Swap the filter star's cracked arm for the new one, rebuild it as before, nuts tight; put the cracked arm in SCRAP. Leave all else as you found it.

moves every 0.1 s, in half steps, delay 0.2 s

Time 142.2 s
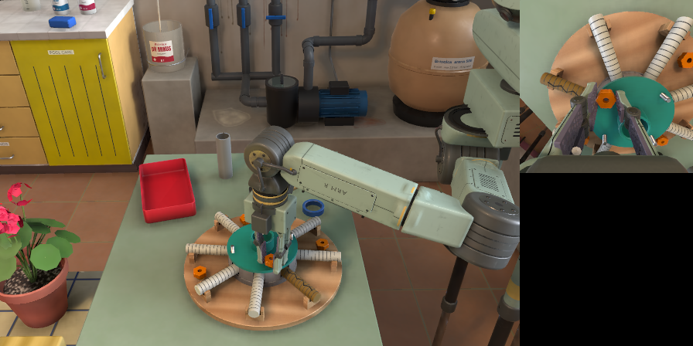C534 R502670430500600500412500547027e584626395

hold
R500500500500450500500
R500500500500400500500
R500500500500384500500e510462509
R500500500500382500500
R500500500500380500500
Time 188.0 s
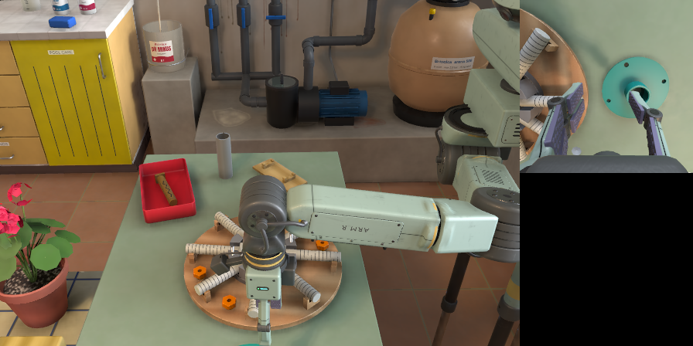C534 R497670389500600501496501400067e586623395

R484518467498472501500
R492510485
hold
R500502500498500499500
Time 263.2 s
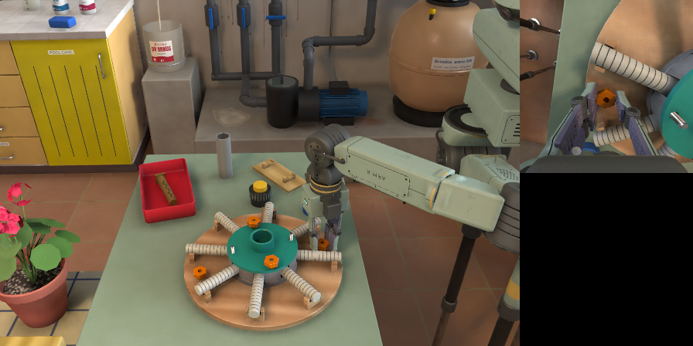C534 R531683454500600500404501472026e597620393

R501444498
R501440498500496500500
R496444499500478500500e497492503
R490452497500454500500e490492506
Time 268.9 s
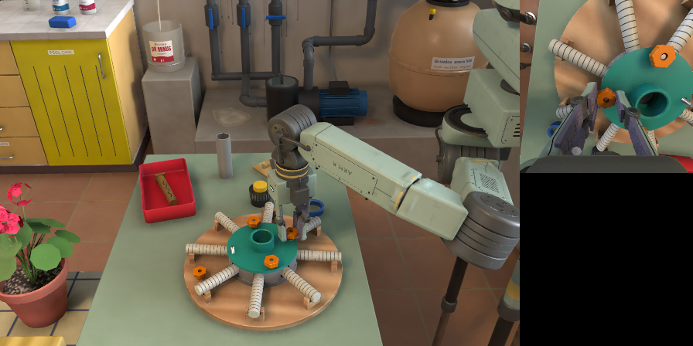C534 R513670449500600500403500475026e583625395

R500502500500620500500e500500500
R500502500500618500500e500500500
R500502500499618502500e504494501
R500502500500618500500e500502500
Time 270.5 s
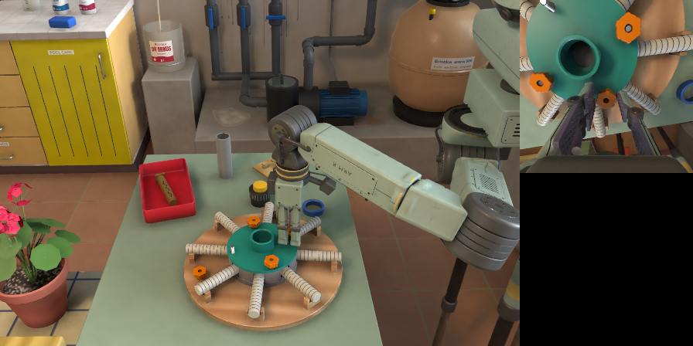C534 R513670449500600500514500599034e584624395

R500498500500380500500e507478506
R500500500500382500500e504492501
R498500499500380500500e501504498
R500500500500380500500e502498501
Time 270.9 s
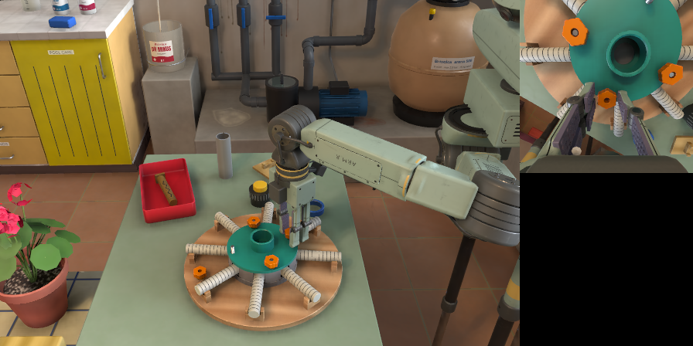C534 R513670449500600500430500572034e586616397

R499500502499382502500e501502498
R500500500499382502500e501504498
R500500500500380500500e500502500
R500500500500378500500e502498501
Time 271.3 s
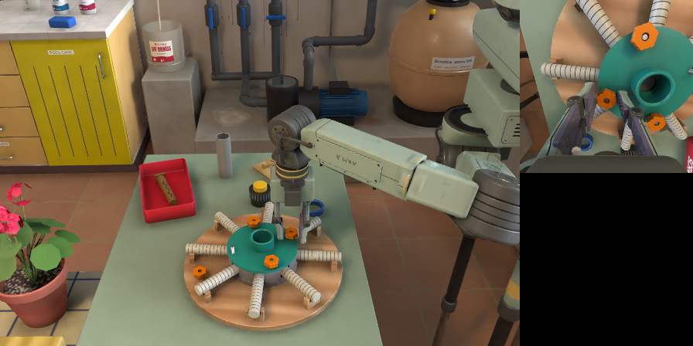C534 R513670449500600500400500491034e586616397

R500500500500382500500e502496501
R500500500500380500500e499504498
R500500500500380500500e502496501
R498500499500382500500e500500500
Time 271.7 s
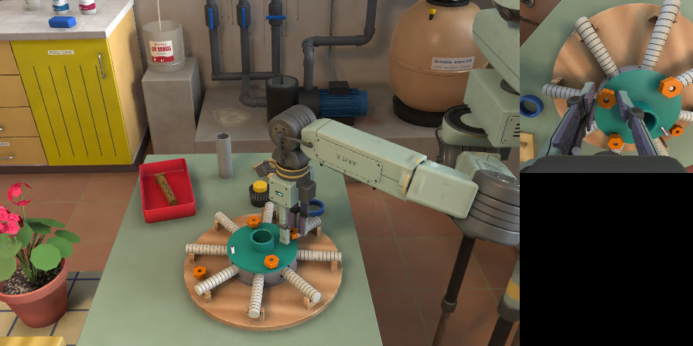C534 R513670449500600500445500416034e587616397

R500500500500382500500e502498501
R500500500500380500500e499506498
R500500500500380500500e501504498
R500500500500378500500e501504498
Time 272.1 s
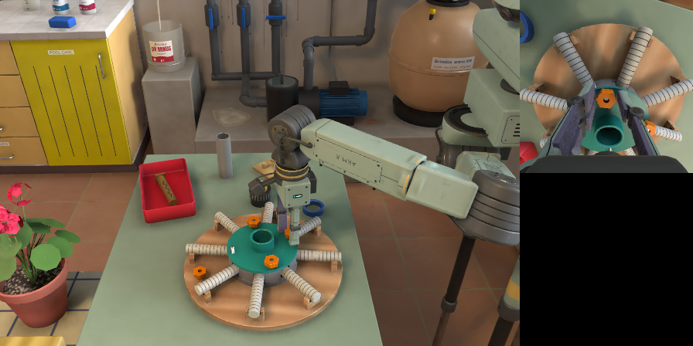C534 R513670449500600500531500405034e586616397

R500500500500382500500e502496501
R500500500500380500500e500498500
R500500500500390500490
R500500500500432500500
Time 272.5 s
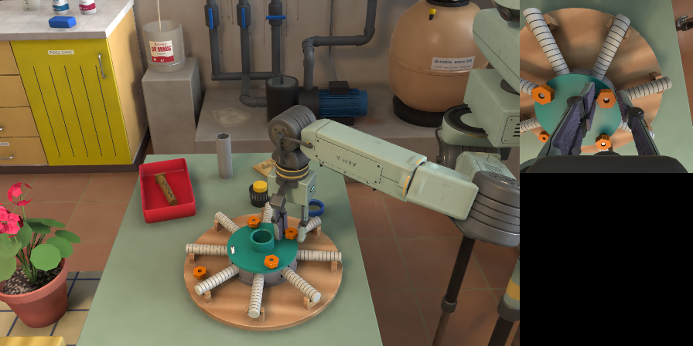C534 R513670449500600500594500466034e587616397

hold
hold
R498500499500500500500
R498500499500500500496
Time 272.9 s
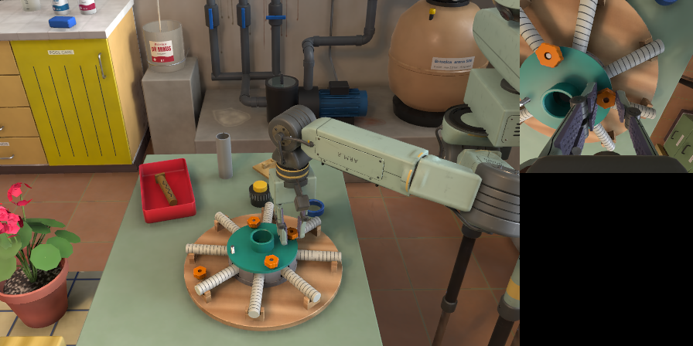C534 R513670449500600500598500519027e587613398

hold
hold
R498500499500550500500e492528492
R498500499500600500500
R499500502500618500500
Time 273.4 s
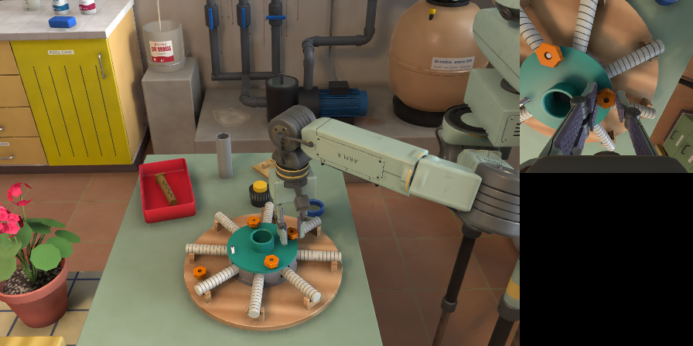C534 R513670449500600500599500514026e587613398

R499500502500620500500
R499500502500618500500
R500500500500620500500e495516496
R500500500500622500500
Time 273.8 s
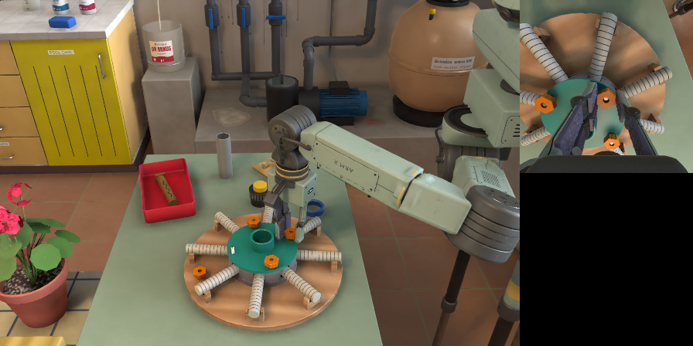C534 R513670449500600500575500433026e584623395

R500500500500620500500e502496501
R500500500501618498500
R500500500500620500500e502496501
R500500500500620500500e502496501
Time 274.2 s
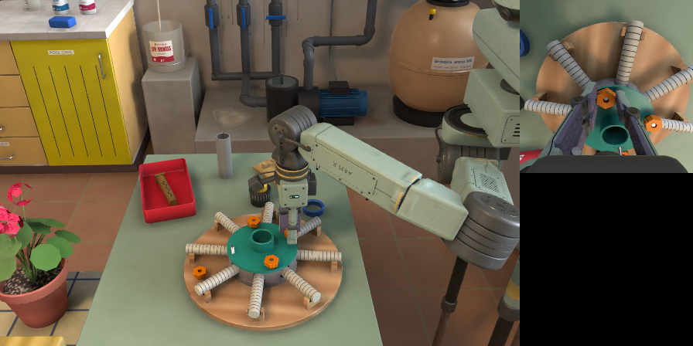C534 R513670449500600500494500400026e583626395

R502500501500620500500e504490501
R500500500500620500500e498504499
R500500500500618500500e498502501
R500500500500618500500e500502500
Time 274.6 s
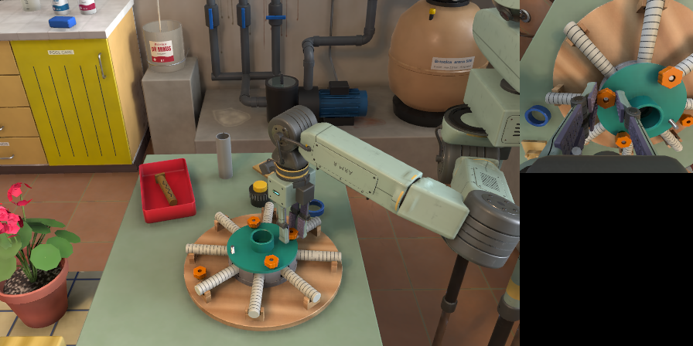C534 R513670449500600500417500444026e584625395

R501500498500618500500e502496501
R501500498500618500500e500500500
R501500498500620500500e498506499
R501500498500618500500e500500500
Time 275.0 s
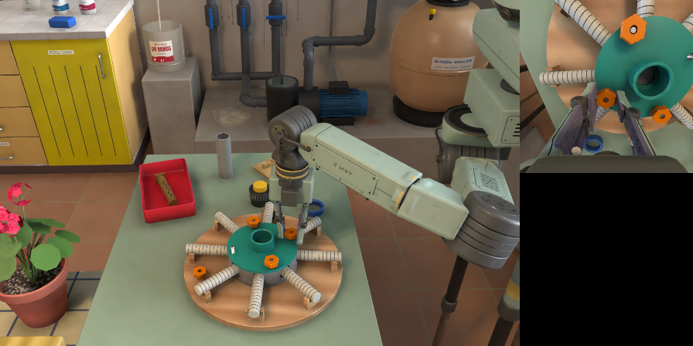C534 R513670449500600500404500529026e584625395

R500500500500618500500e500498500
R500500500499622502500e499496502
R498500499499618502500
R498500499500618500500
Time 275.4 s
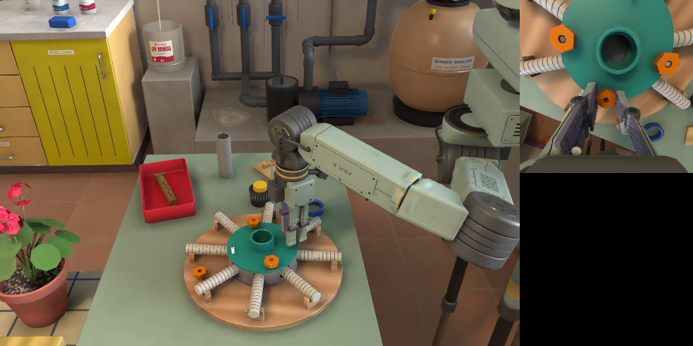C534 R513671449500600500464500593026e583626395

R498500499500610500510e488530497
R498500499499568502507
R500500500500524500500
hold
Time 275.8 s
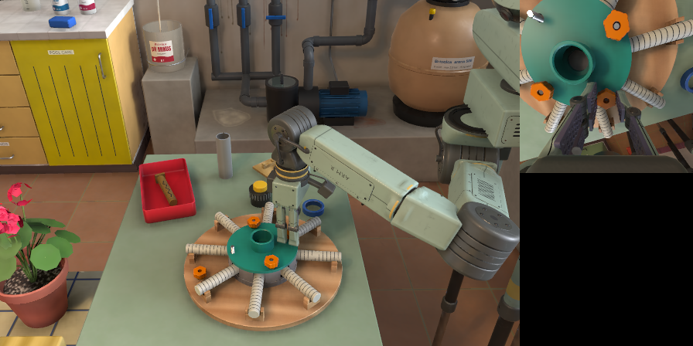C534 R513671449500600500543500590030e581631394

R500502500500490500500
R500502500500448500500
R500500500500406500500
R500498500500384500500
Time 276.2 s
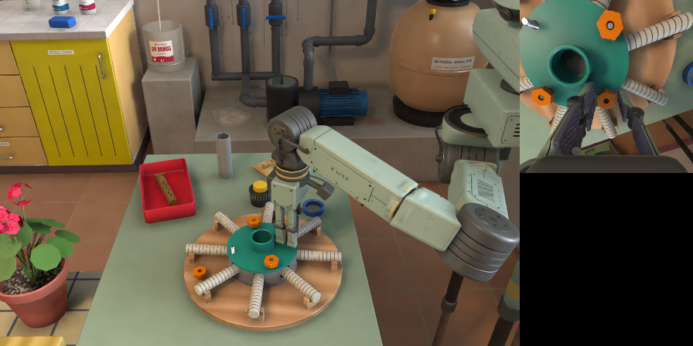C534 R513671449500600500541500591034e581631394

R500498500500380500500
R500500500500382500500
R500500500500382500500e518452509
R500500500500382500500
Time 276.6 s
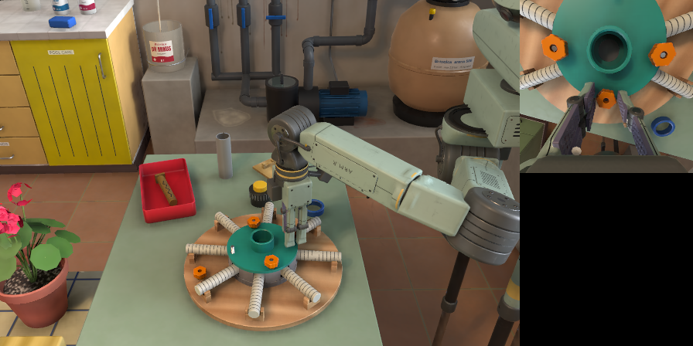C534 R513671449500600500458500591034e584624395

R500500500500384500500e505486504
R500500500499380502500e501506498
R500500500499382502500e502504499
R500498500500380500500e502498501
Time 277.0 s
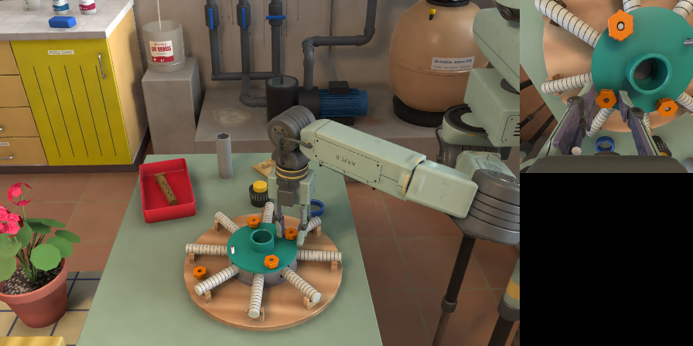C534 R513671449500600500403500524034e586616397

R500500500502382501500e502498501
R500500500500380500500e499506498
R500500500500380500500e500498500
R500500500500382500500e500500500
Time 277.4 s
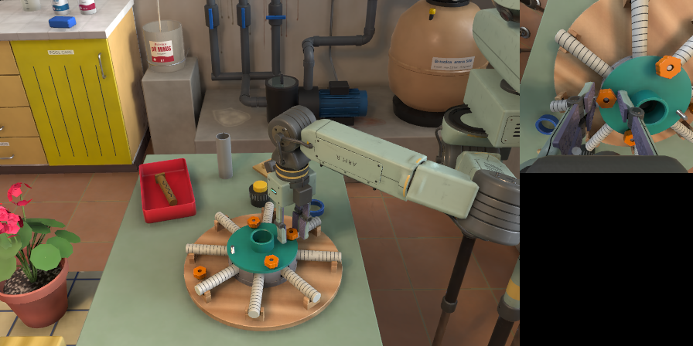C534 R513671449500600500421500439034e587616397

R500500500500380500500e502496501
R500500500500380500500e499506498
R500500500500382500500e504494501
R500500500500378500500e500500500
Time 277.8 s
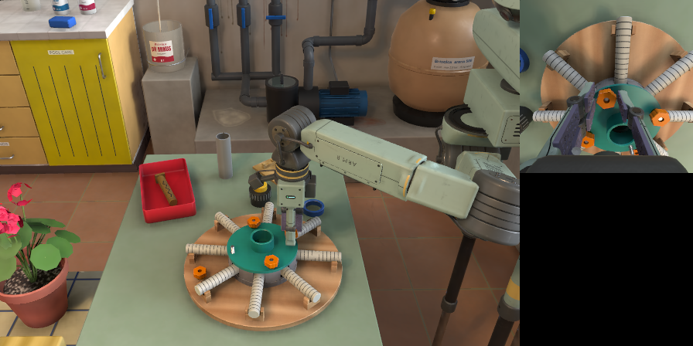C534 R513671449500600500498500400034e587616397

R500500500500378500500e500500500
R500500500500380500500e498504499
R500500500500382500500e499508498
R500500500500382500500e500500500
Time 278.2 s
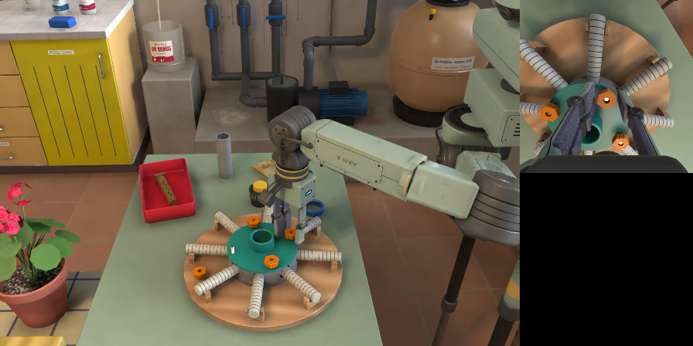C534 R513671449500600500578500437034e587616397

R500500500500382500500
R500500500500380500500e503490503
R500500500500390500490
R500502500500432500500e501492502
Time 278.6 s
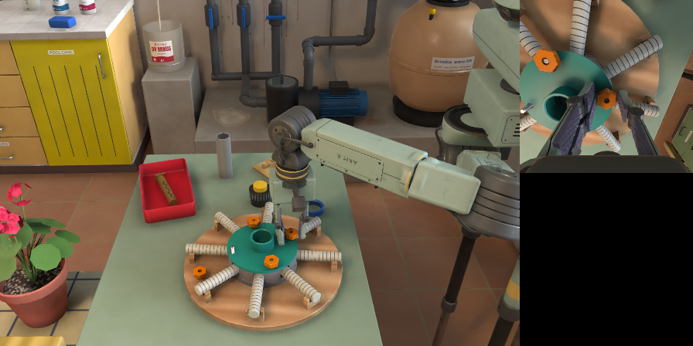C534 R513670449500600500598500522034e587614398

hold
hold
hold
R498500499500500500500
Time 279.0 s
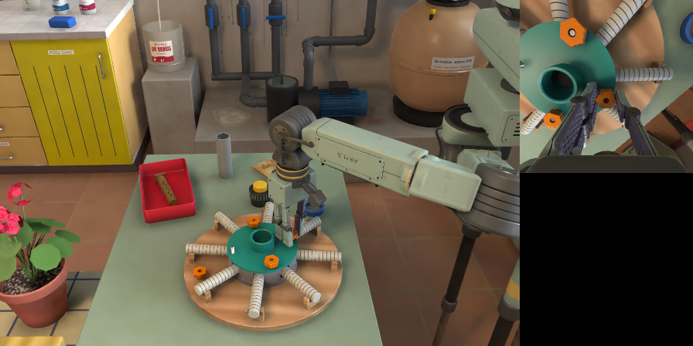C534 R513671449500600500580500559027e587613398

R498500499500500500496
hold
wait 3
R498500499500550500500
R498500499500600500500
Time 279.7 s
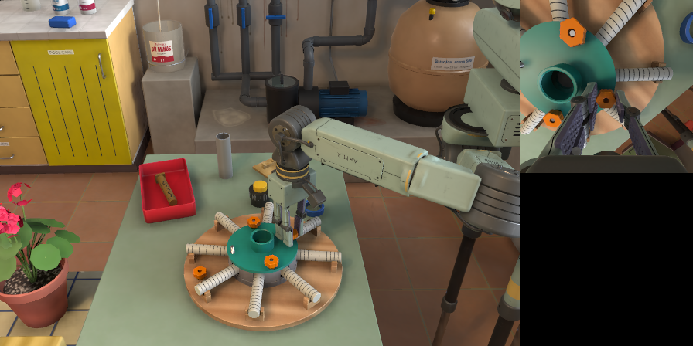C534 R513671449500600500580500559026e587613398

R498500499500620500500
R498500499500620500500
R498500499500620500500e484550489
R498500501500620500500e489530495
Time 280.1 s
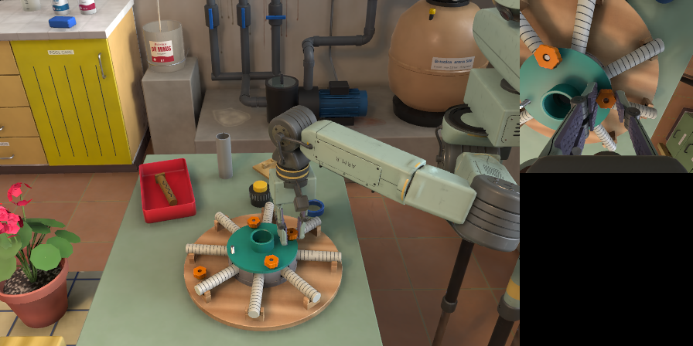C534 R513671449500600500600500505026e586619396

R499500502501622498500e494512498
R499500502500622500500e500500500
R500500500500620500500e502496501
R500500500500618500500e502496501
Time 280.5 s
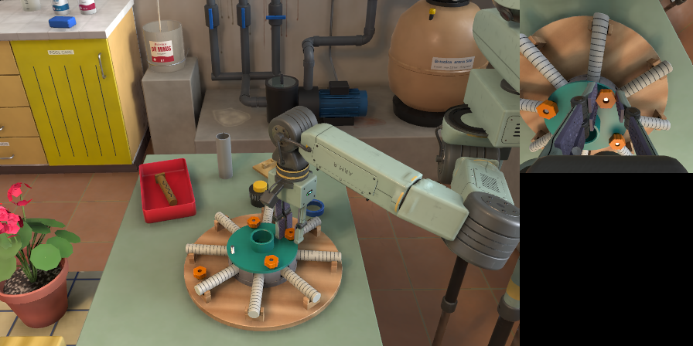C534 R513671449500600500566500425026e583626395

R499500502500618500500e500500500
R499500502500620500500e496504501
R499500502500622500500e498500501
R500500500500622500500e498500501
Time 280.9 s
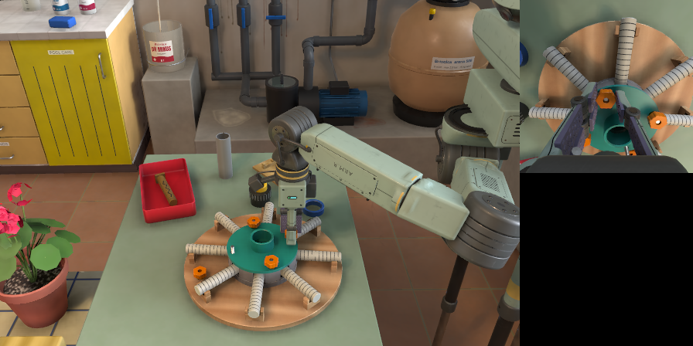C534 R513671449500600500483500401026e584625395

R500500500500620500500e499496502
R500500500500618500500
R502500501500618500500e500500500
R500500500500620500500e500498500
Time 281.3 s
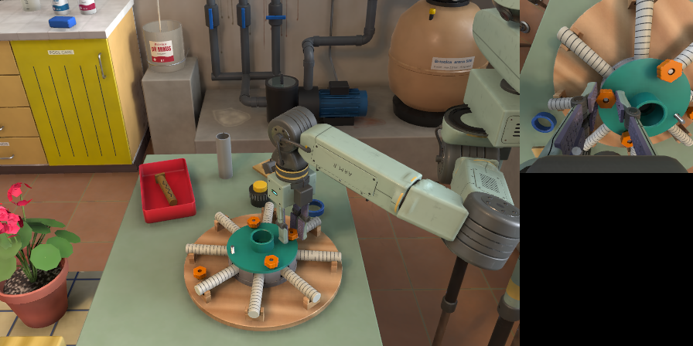C534 R513671449500600500411500453026e584626395

R500500500500620500500e504490501
R500500500500620500500
R500500500500620500500e500500500
R500500500500618500500e502498499
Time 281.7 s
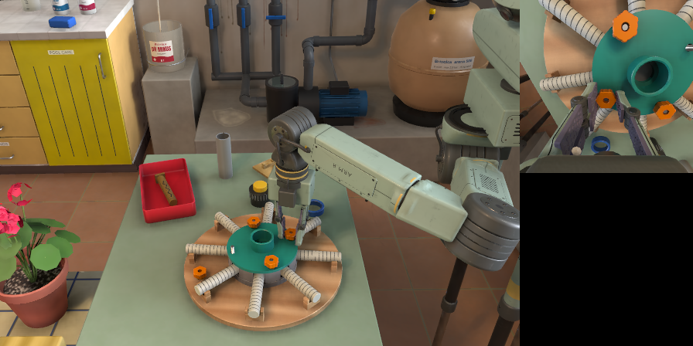C534 R513671449500600500408500539026e583626395

R500500500499620502500e504492501
R500500500500618500500e500500500
R500500500500620500500
R500500500500612500510
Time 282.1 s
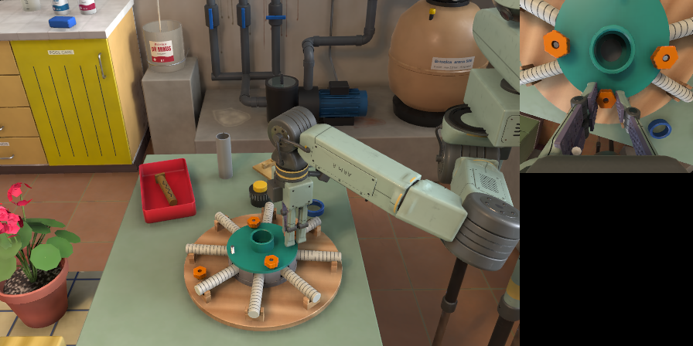C534 R513671449500600500473500596026e583626395

R500500500500570500507
hold
hold
R500500500500492500500
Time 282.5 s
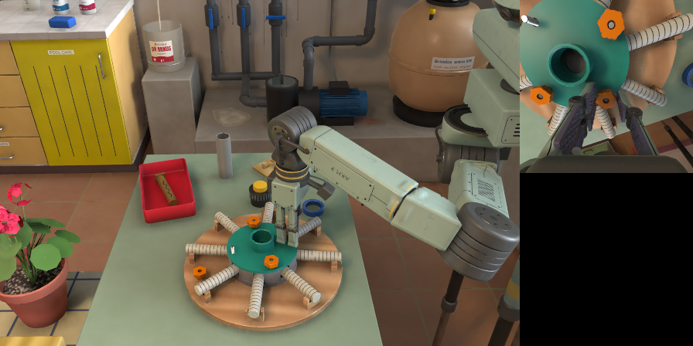C534 R513671449500600500546500589034e581631394

R500500500500450500500e510478501
R500500500500404500500
R500498500500386500500
R500500500500384500500
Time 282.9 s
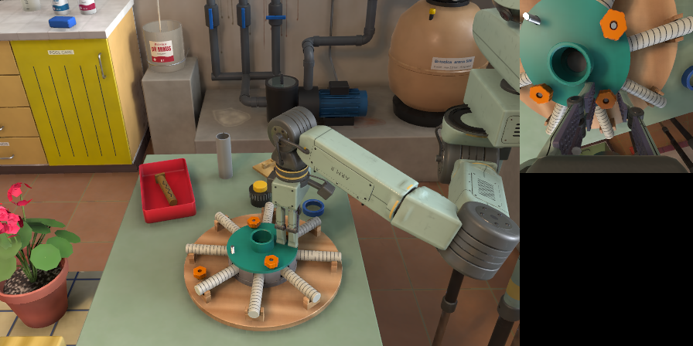C534 R513671449500600500533500594033e582629394

R498500499500378500500
R500500500500378500500e520450512
R501500498499382502500e513474506
R500500500500380500500e506490502
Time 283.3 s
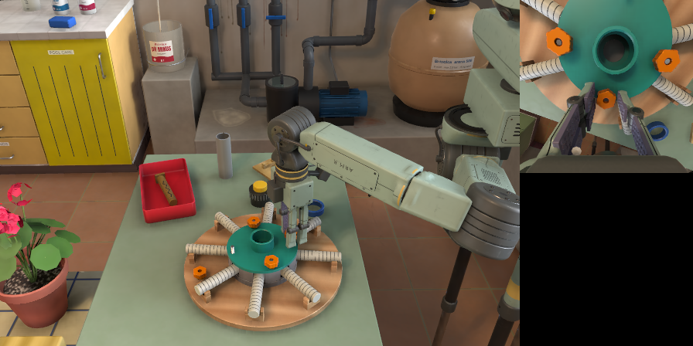C534 R513671449500600500448500585034e585620396

R500500500502382501500e499508498
R500500500500382500500
R500500500500380500500e500500500
R500498500500380500500e499506498
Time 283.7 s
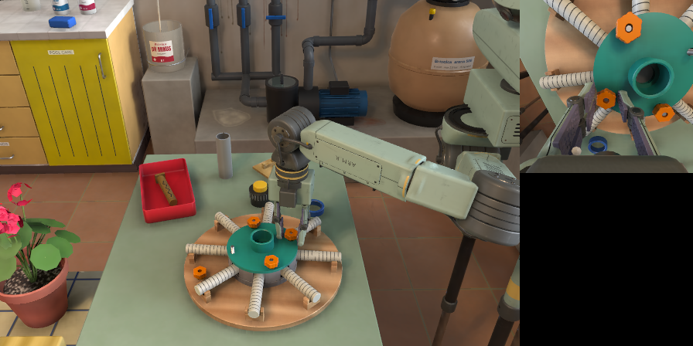C534 R513671449500600500401500513033e586617397

R500500500500380500500e499508498
R500500500500382500500e501496502
R500500500500380500500e500500500
R500500500500380500500e499506498
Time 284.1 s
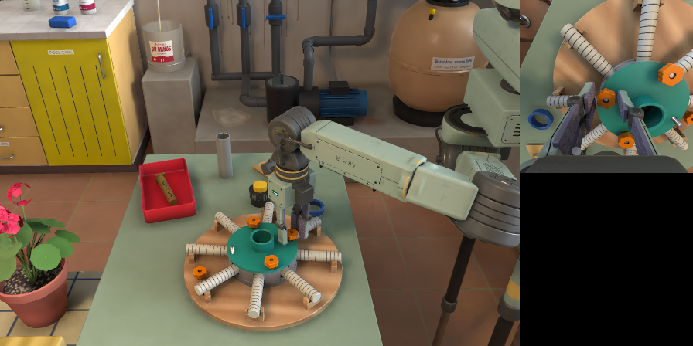C534 R513671449500600500428500430033e586617397

R500500500500382500500e500500500
R500500500500382500500e500500500
R500500500500380500500e501494502
R500500500500382500500e498504499
